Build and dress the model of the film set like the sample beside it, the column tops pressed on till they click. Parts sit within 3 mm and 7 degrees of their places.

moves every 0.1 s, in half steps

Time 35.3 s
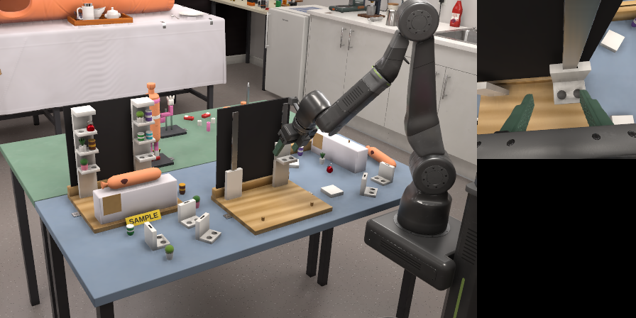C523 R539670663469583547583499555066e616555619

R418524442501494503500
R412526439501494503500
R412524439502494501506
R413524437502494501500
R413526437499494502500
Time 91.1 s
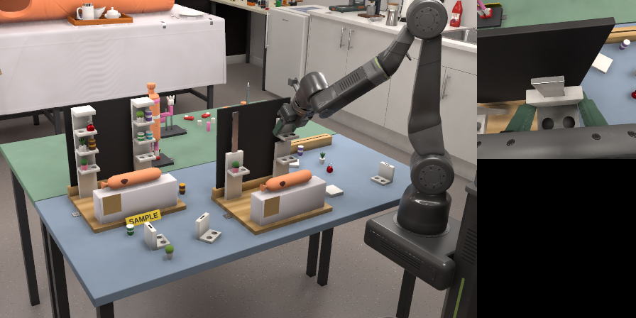C523 R540658677468580550584500554057e622553620

R502528501
R503512499
hold
hold
hold
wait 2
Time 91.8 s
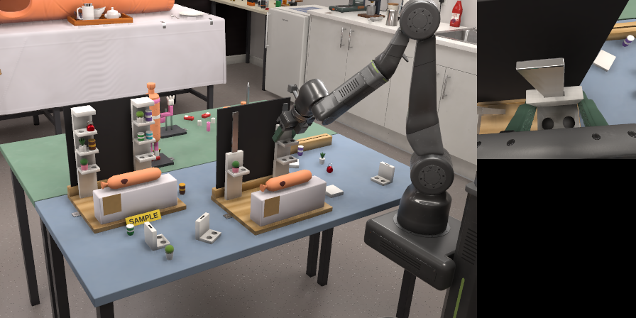C523 R540663677468580550584500554057e620554621

hold
R502500501500500500510
R502500501500500500509
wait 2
R501498498
R507488490
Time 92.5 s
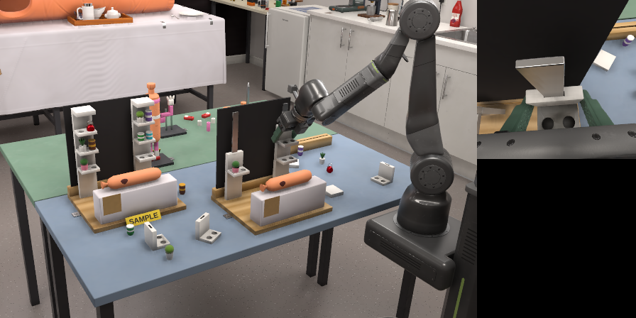C523 R540663677468580550584500554066e620554621

R515474481
R520460468
R520454459500502500500
R498462453501506498500
R467478455503510495500
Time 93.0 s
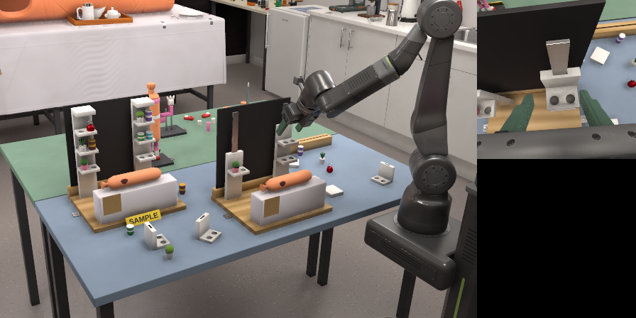C523 R542653667470580552585499552066e630552617

R436496454505512491500
R417506451505510491500
R408514448504508493500
R406518447503504495469
R409522446500498496500
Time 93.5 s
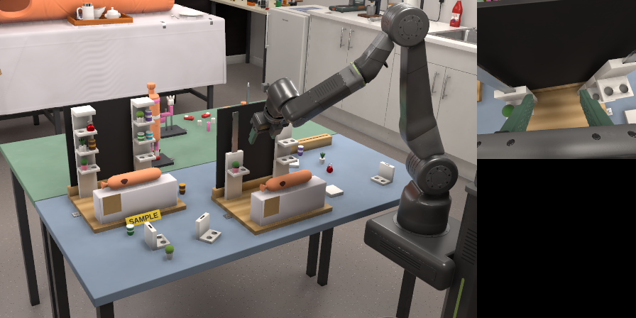C523 R519656653479580557589491545066e608557613

R409524446499494497500
R409528446499492497500
R410530444499488497500
R411532445498486499500
R411534445497484501500
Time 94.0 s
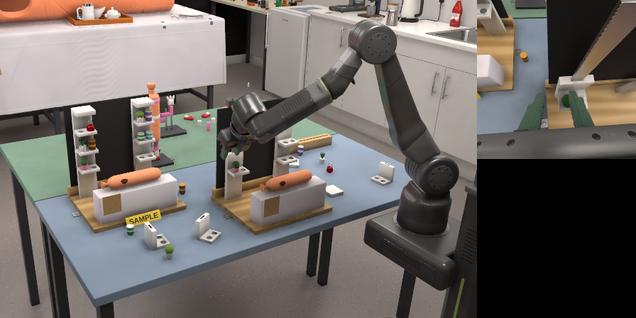C523 R494665638476581554584489554035e587567607

R410538444497480501500
R410538444497478501500
R411540445497478501500
R411540445496476500500
R411542445495474502500
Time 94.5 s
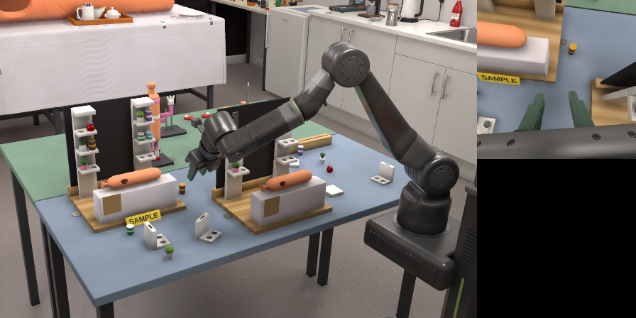C523 R469676623467583545571490570035e570581600

R412542444495474502500
R415544443495472502500
R414546445493470501500
R414548445493470501500
R414548445493470501500
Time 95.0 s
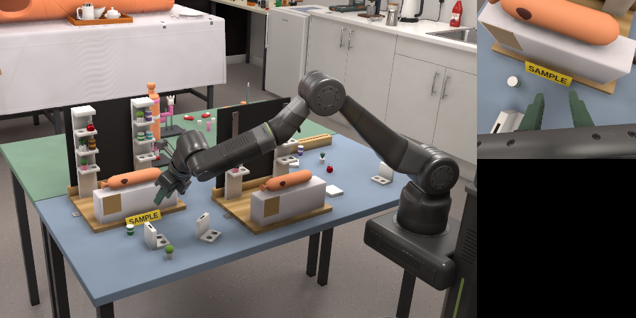C523 R446689607457585531550494586035e556599595

R417546444493470501500
R422544447493470501500
R439536458493474501500
R457526470495480502500
R479510484
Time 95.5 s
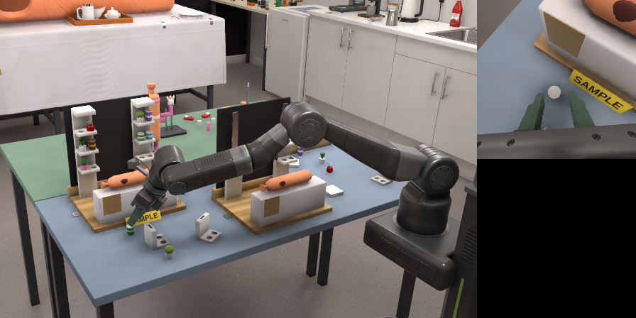C523 R429699596452586516531499595035e545619592

R494502494
hold
hold
R498512504
R493524505
R491532504
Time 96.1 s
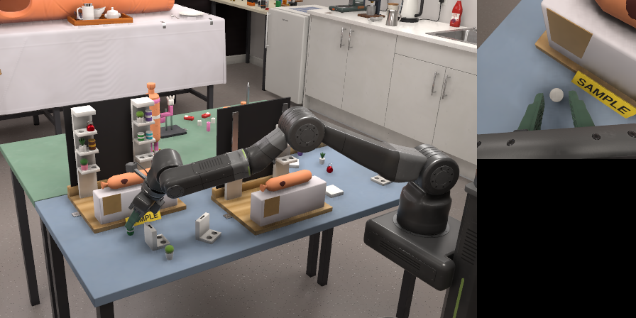C523 R428701596451586516530499595035e544624591

R491526504
R496516503
hold
hold
R502498501500498500482
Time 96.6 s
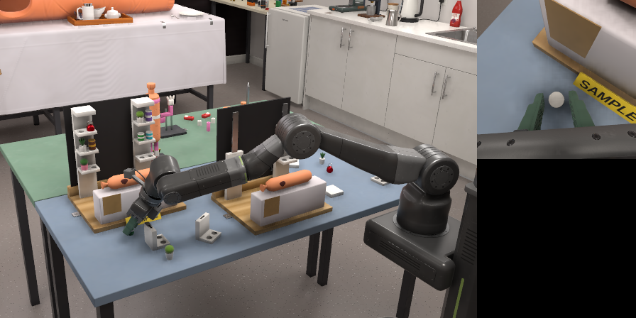C523 R426706596451586516530499595035e542628592

hold
R502498501500500500500
hold
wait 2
R503498499500500500496
R503496499
